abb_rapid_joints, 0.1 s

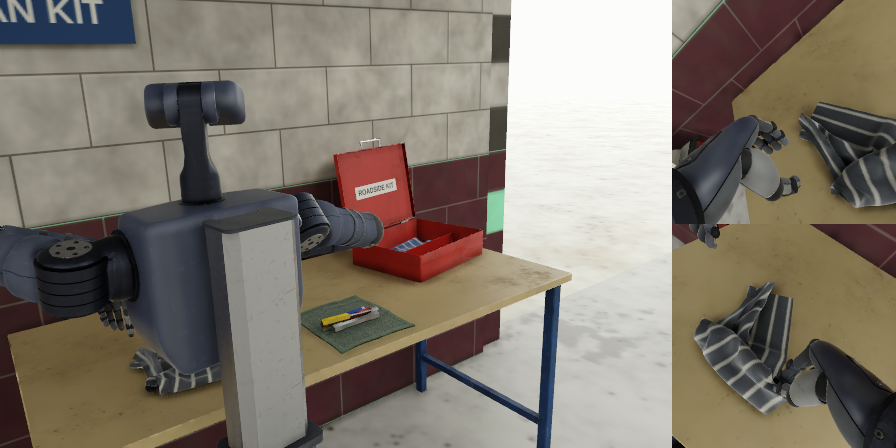R joints 45 67 -71 139 53 -68 74, 325 -162 82, -38 25 -89, 92 10 -37, 0, tips 16 41 125, 22 50 125, 8 48 126, -13 47 121, -28 49 109. L joints 101 31 -113 133 51 -73 103, 408 51 153, -8 -2 -100, -98 17 8, 48, tips 15 -15 124, 21 -78 125, 4 -78 125, -12 -79 121, -28 -81 109. Torso joints 731. Base. Camera -832 429 697, 74 -62 -25, -65 -76 -4
T_ROB_R: MoveAbsJ [45.3,66.9,-71.1,139.0,53.0,-68.0,73.8], vmax, fine, tool0;
T_ROB_R: g_MoveTo 0.0;
T_ROB_R: Set_thumb [16.2,40.6,124.7];
T_ROB_R: Set_index [21.7,49.5,125.4];
T_ROB_R: Set_middle [7.9,48.3,126.3];
T_ROB_R: Set_ring [-12.7,46.8,121.4];
T_ROB_R: Set_little [-27.6,48.6,109.4];
T_ROB_L: MoveAbsJ [101.2,30.6,-113.5,132.6,50.9,-72.8,103.0], vmax, fine, tool0;
T_ROB_L: g_MoveTo 47.8;
T_ROB_L: Set_thumb [14.8,-15.3,124.4];
T_ROB_L: Set_index [21.2,-78.0,125.3];
T_ROB_L: Set_middle [4.0,-78.3,125.3];
T_ROB_L: Set_ring [-12.5,-78.8,121.4];
T_ROB_L: Set_little [-27.8,-80.9,109.5];
Set_torso [731.0];
Set_base [0.0,0.0,0.0];

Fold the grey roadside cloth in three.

T_ROB_R: MoveAbsJ [45.4,66.9,-71.1,139.0,53.1,-68.0,73.8], vmax, fine, tool0;
T_ROB_R: Set_thumb [19.1,73.3,108.4];
T_ROB_R: Set_index [19.2,31.2,116.6];
T_ROB_R: Set_middle [5.3,38.7,120.7];
T_ROB_R: Set_little [-27.6,49.0,109.4];
T_ROB_L: MoveAbsJ [101.2,29.6,-113.5,128.3,50.3,-71.3,99.3], vmax, fine, tool0;
T_ROB_L: g_MoveTo 48.3;
T_ROB_L: Set_thumb [14.9,-15.8,124.4];
T_ROB_L: Set_index [21.2,-77.7,125.3];
T_ROB_L: Set_middle [4.1,-77.8,125.3];
T_ROB_L: Set_ring [-12.5,-78.4,121.4];
T_ROB_L: Set_little [-27.8,-80.6,109.4];
Set_base [-0.2,0.0,0.0];
